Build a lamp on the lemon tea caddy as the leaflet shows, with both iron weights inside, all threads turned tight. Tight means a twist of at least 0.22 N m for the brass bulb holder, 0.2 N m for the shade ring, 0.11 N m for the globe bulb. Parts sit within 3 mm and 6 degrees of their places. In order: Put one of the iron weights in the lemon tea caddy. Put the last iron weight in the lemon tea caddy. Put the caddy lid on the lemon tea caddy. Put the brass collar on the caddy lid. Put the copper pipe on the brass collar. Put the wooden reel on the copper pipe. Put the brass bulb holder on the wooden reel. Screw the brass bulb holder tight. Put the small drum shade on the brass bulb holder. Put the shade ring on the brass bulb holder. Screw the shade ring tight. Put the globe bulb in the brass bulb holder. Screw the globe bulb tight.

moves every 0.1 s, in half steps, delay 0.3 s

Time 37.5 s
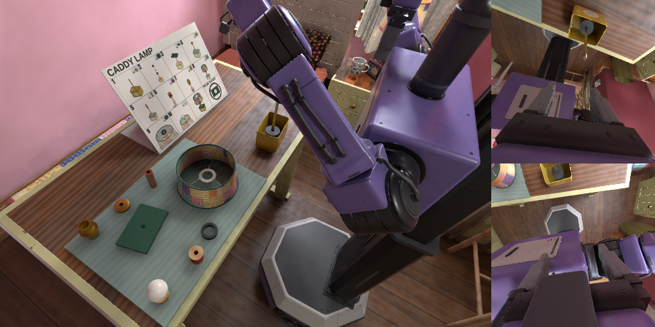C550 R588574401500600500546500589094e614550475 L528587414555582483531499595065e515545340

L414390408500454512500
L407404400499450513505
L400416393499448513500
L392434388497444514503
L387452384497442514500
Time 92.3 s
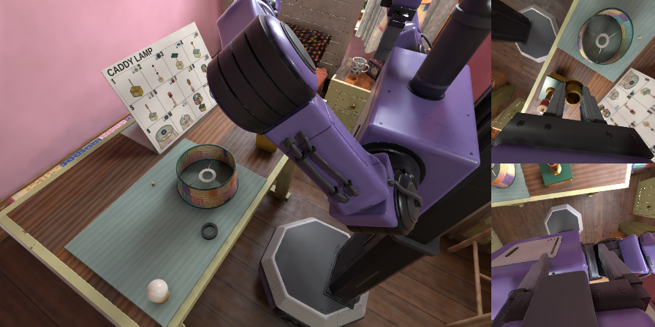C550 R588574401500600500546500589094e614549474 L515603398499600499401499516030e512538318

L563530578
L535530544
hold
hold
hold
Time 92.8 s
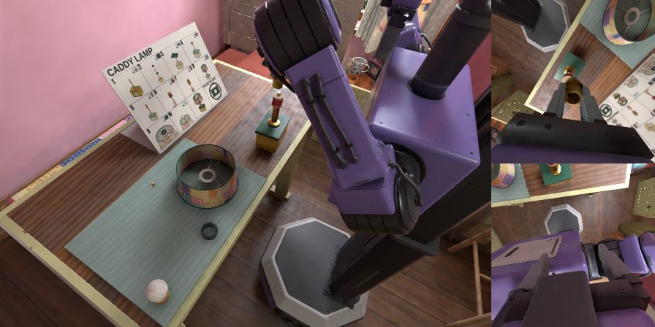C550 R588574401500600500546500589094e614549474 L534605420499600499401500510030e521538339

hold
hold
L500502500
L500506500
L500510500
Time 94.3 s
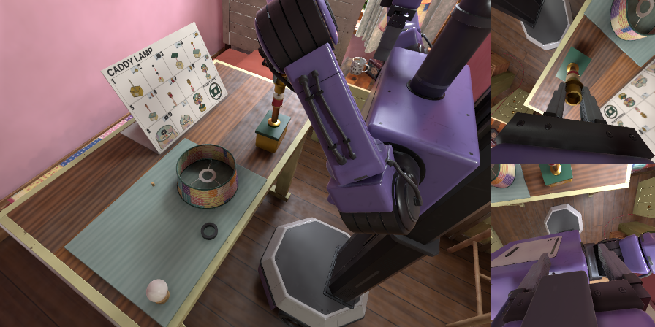C550 R588574401500600500546500589094e614550475 L535611421500600500401500510030e521540340

hold
hold
hold
L500504500500528500500
L500506500500562500500e469526500
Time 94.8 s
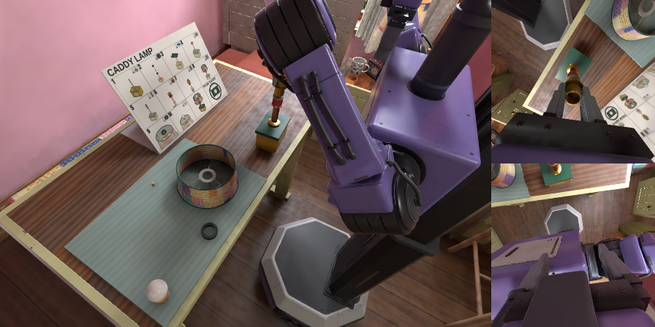C550 R588574401500600500546500589094e614549475 L535613421500600500401500510030e521540340

L500506500500604500500
L498506501500630500500e446556504
L498506501500648500500
L498506501500654500500e446570508
L498506501500656500500
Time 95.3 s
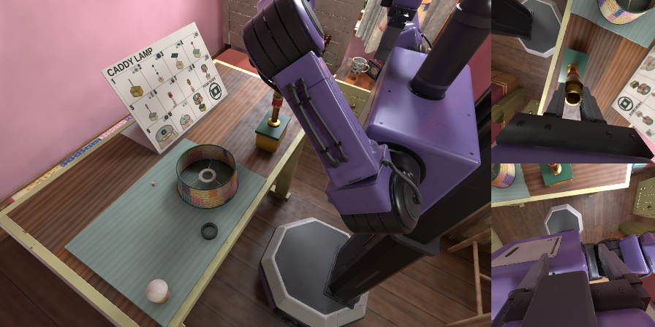C550 R588574401500600500546500589094e614550475 L535613421500600500415500553030e515545340

L498506501500656500500e455574512
L498506501499658498500
L500506500500658500500e467578516
L500506500500658500500
L500506500500656500500e478580518
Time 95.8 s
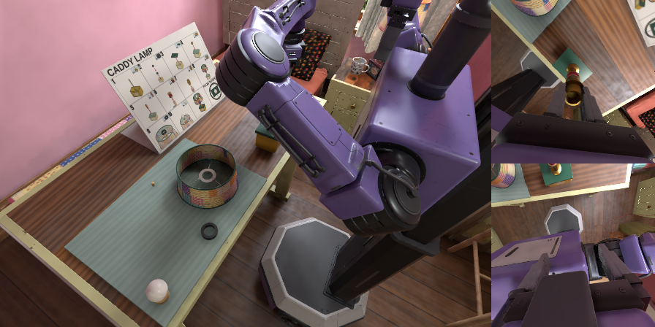C550 R588574401500600500546500589094e614549475 L535613421500600500508500600030e506559342

L500506500499656498500
L500506500500658500500e488582522
L500506500498658501500
L500506500498658501500e499582524
L500506500498656501500e504568521
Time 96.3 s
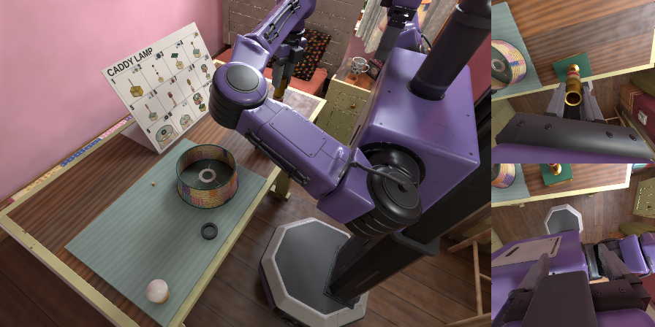C550 R588574401500600500546500589094e614550474 L535613421500600501592500538030e502573345

L500504500500654500500
L500504500500632500500
L500502500500606500500
L498502501500566500500
hold
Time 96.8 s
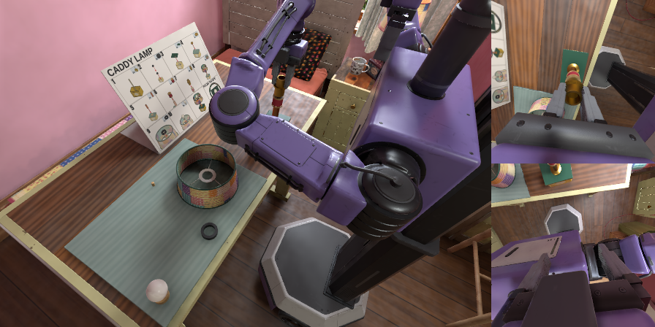C550 R588574401500600500546500589094e614550475 L535613421500600500578500437030e502586349

hold
hold
hold
L498502501500500500511
hold
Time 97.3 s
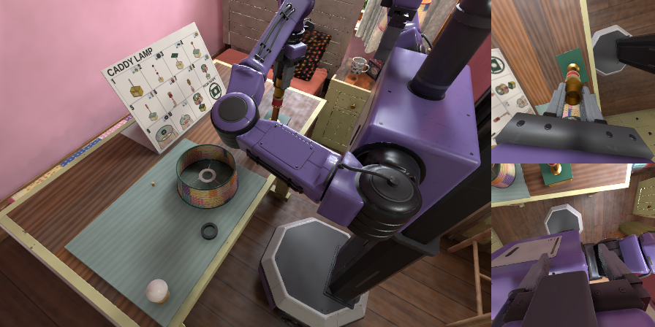C550 R588574401500600500546500589094e614550474 L535613421500600500557500418030e502589350

L500502500
hold
L502500499500486500500
L500500500500460500500
L500500500500424500500
L497500499500392500500
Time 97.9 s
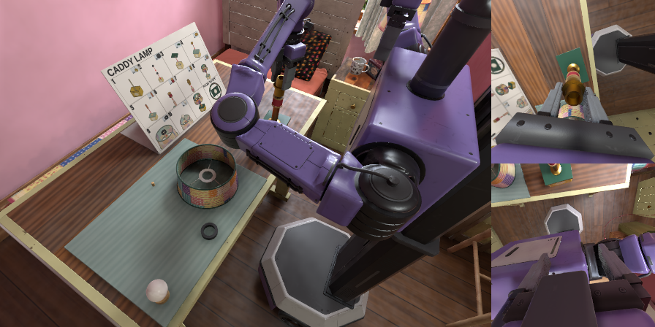C550 R588574401500600500546500589094e614550474 L535613421500600500557500418041e502589350

L499500498500370500500e494440483
L500500500500358500500
L500500500500354500500
L498500501500354500500e505434482
L498500501500356500500
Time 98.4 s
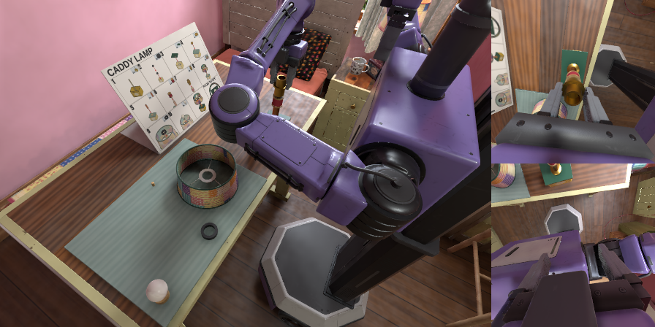C550 R588574401500600500546500589094e614549475 L535613421500600500594500467041e501579347

L498500501501356502500
L498500501501354502500e518432484
L500500500501354502500
L500500500500354500500e525440487
L500500500500356500500
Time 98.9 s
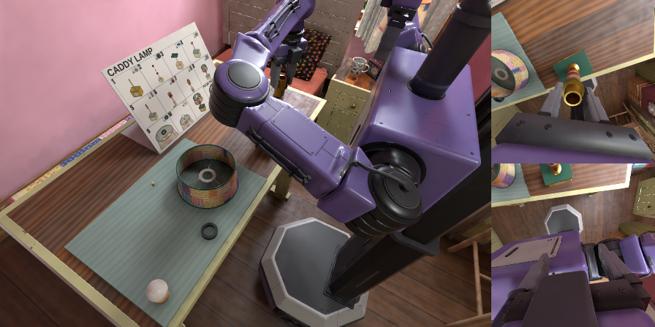C550 R588574401500600500546500589094e614549475 L535613421500600500577500564041e504565344

L498500501500356500500
L498500501500356500500e539438490
L497500499500354500500
L499500498500354500500e545446493
L499500498500354500500
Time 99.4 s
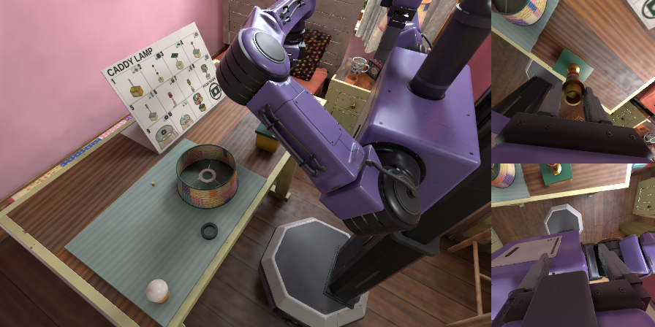C550 R588574401500600500546500589094e614549475 L535613421500600500485500599041e510551341

L500500500500354500500
L500500500500354500500e559450500
L500500500500356500500
L500500500500356500500
L499500498500356500500e567464505
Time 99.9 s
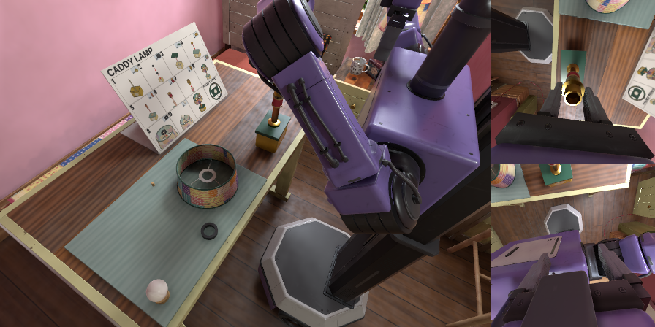C550 R588574401500600500546500589094e614550474 L535613421500600500407500537041e521540340

L500500500500354500500
L500500500500354500500e547482503
L498500501500366500500e525490503
L498500501500390500500e507498500
L497500499500424500500e500498500
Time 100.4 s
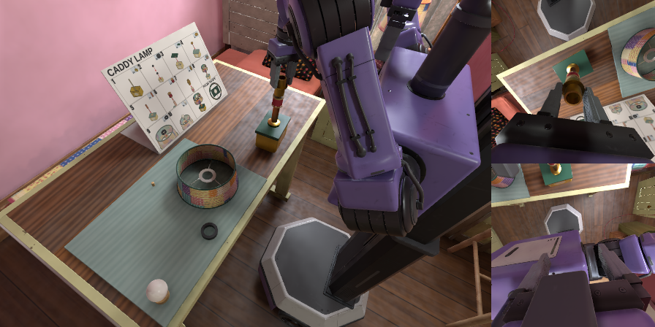C550 R588574401500600500546500589094e614550475 L535613421500600500420500439041e534533341

L499500498500458500500
L500500500500482500477
hold
hold
hold
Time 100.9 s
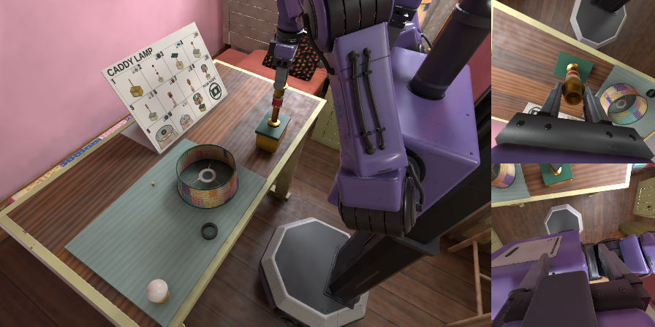C550 R588574401500600500546500589094e614549475 L535613421500600500472500404041e535532341

L500502500500516500500
L502504499500542500500
L502506499500578500500e457518496
L500506500500612500500
L500506500500634500500
L500506500500646500500e430544497
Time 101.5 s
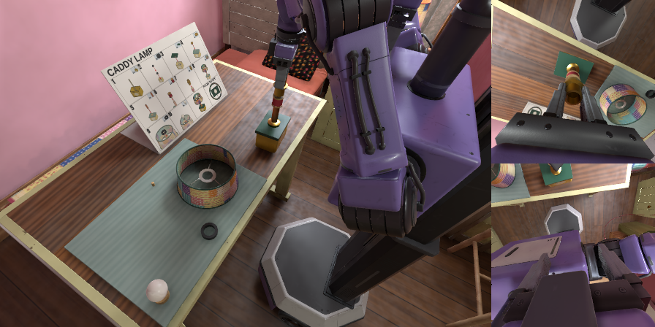C550 R588574401500600500546500589094e614549475 L535613421500600500462500408030e533533341

L500506500500648500500
L499506498500648500500e432554500
L499506498500648500500
L499506498500650500500e439560505
L499506498498650501500
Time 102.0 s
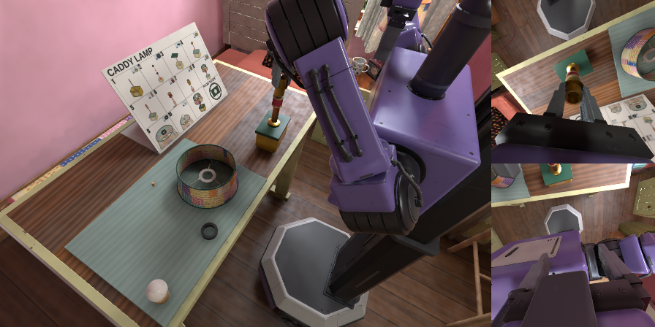C550 R588574401500600500546500589094e614550475 L535613421500600500403500476030e520541340

L499506498498650501500e449568509
L499506498498650501500
L497506499500650500500e457572510
L497506499500650500500
L497506499500648500500e467574516
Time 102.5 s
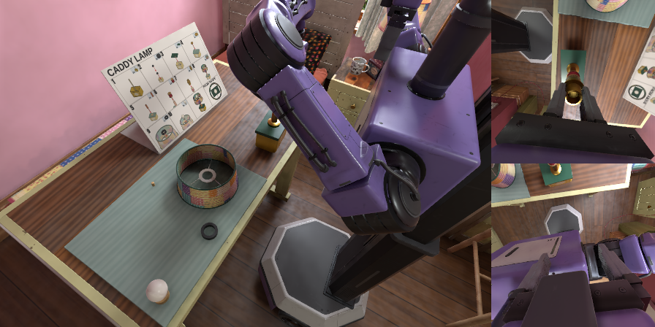C550 R588574401500600500546500589094e614550475 L535613421500600500431500572030e509553341

L497506499500648500500
L498506501500650500500e477576517
L498506501500650500500
L498506501500650500500e487574517
L498506501500650500500e491576520
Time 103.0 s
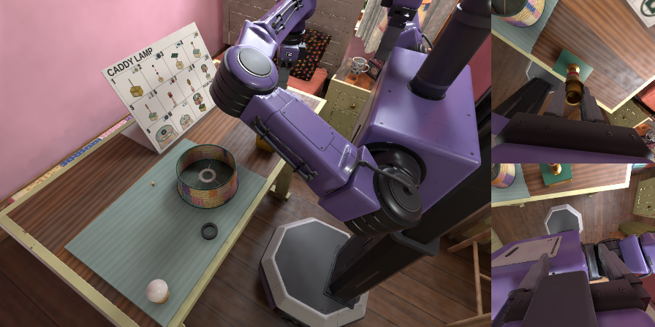C550 R588574401500600500546500589094e614549475 L535613421500600500528500596030e503567344

L498506501500650500500
L498506501500650500500e500576519
L499506503500650500500
L499506503500650500500e505542516
L499506503500648500500
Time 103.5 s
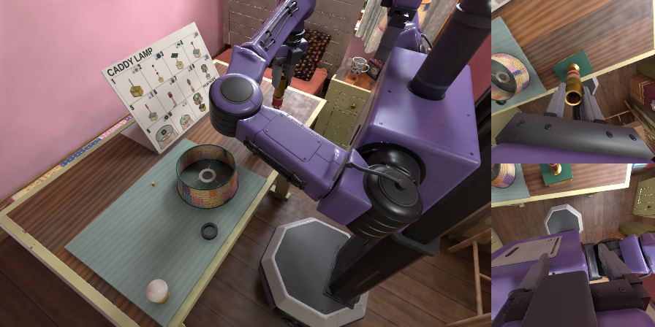C550 R588574401500600500546500589094e614549475 L535613421500600501597500523030e501581347

L501504502500636500500
L501504502500614500500
L501502502500582500500
L501502502500546500500
hold
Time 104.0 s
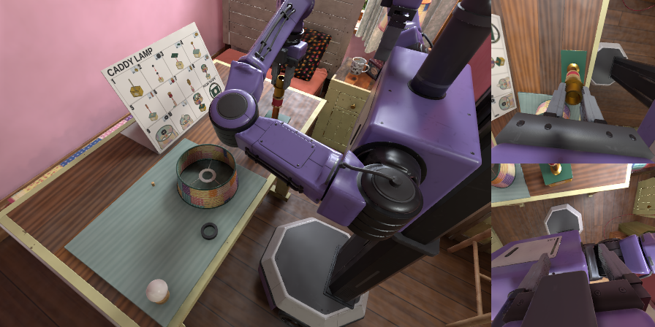C550 R588574401500600500546500589094e614549475 L535613421500600500571500430030e502589350

hold
hold
L501502502500502500511
hold
hold
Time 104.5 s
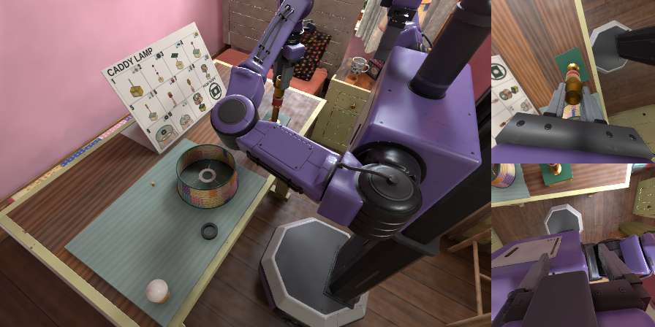C550 R588574401500600500546500589094e614549475 L534613421500600500549500413030e503590350

hold
L500502500500496500500
L500502500500472500500
L500500500500442500500
L500500500500404500500e493462488
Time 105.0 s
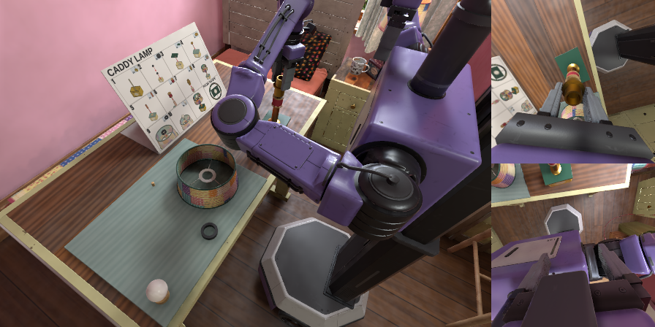C550 R588574401500600500546500589094e614549475 L535613421500600500549500413041e503591350

L500500500500376500500
L500500500500360500500e495444484
L500500500500354500500
L499500498500352500500
L497502499500352500500e503430479
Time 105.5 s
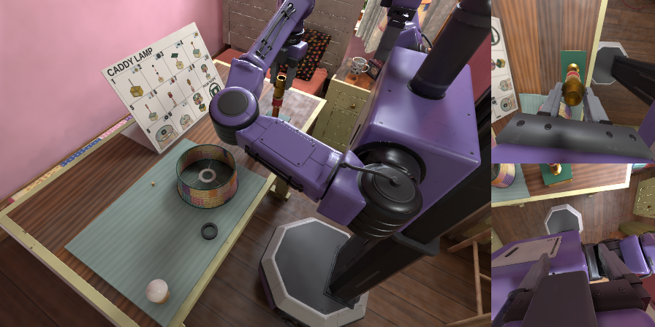C550 R588574401500600500546500589094e614549475 L535613421500600500591500459041e501582348

L497502499500352500500
L498502501500352500500e513436483
L498502501500352500500
L500502500500352500500e522436486
L500502500500352500500
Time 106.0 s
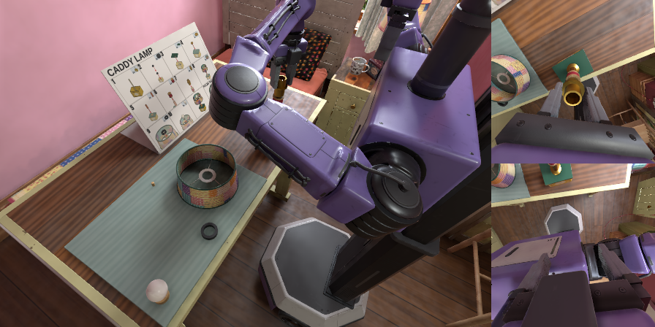C550 R588574401500600500546500589094e614549475 L535613421500600500581500559041e502568344

L502502499500352500500e529436489
L502502499500352500500
L502502499500352500500e538440493
L500502500500352500500
L500502500500354500500
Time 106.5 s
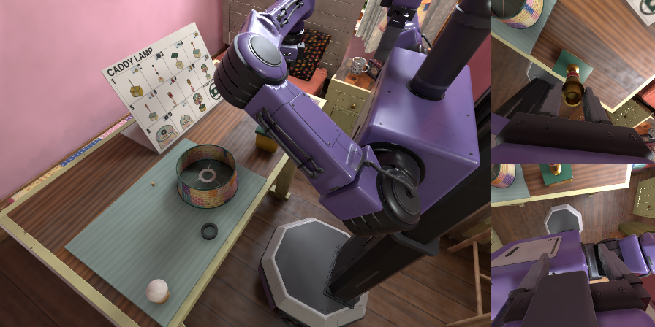C550 R588574401500600500546500589094e614549475 L535613421500600500489500599041e508554342

L500502500500354500500e553444498
L500502500500354500500
L501502502500352500500
L501502502500352500500e564454504
L501502502500352500500
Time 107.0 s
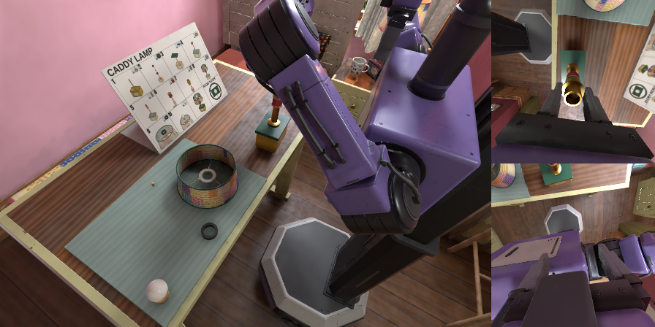C550 R588574401500600500546500589094e614549475 L535613421500600500408500540041e518542340

L500502500500352500500
L500502500500352500500e565470506
L500502500500356500500e546482506
L500502500500376500500e521494503
L502502499500402500500e511498503
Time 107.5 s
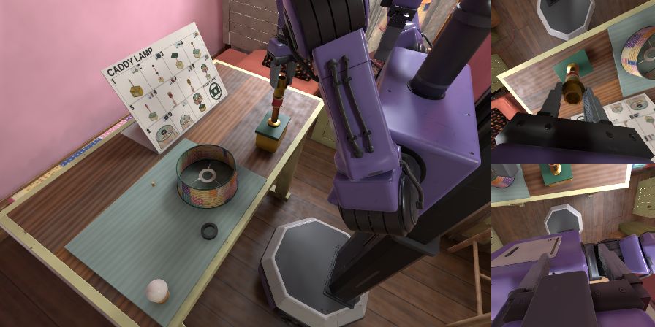C550 R588574401500600500546500589094e614549475 L535613421500600500420500440041e532533341

L502502499500440500500
L502502499500470500477
hold
hold
hold
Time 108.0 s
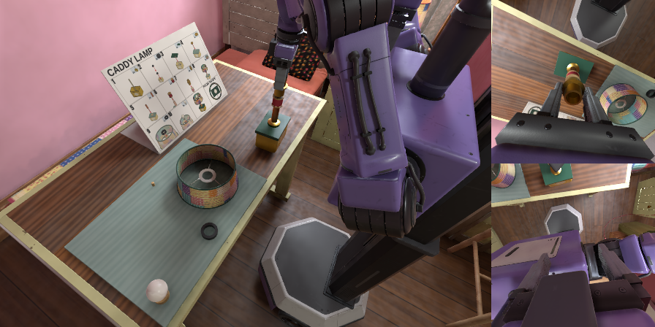C550 R588574401500600500546500589094e614550474 L534613421500600500473500404041e536532341

L500504500500508500500
L500506500500530500500
L500506500500560500500
L500508500500598500500
L500508500500626500500e434532497
L502508499500644500500e425540497
